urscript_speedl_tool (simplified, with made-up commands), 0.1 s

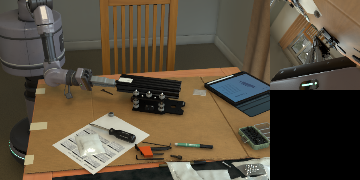R -88 728 1305, 97 0 -24, 13 85 52, 9. Camera 830, 0 50 86, 100 -1 0

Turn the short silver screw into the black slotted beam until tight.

speedl(in_tool([0.000, 0.000, 0.000, 0.00, 0.00, 0.00]), a=5)
rq_move(200)
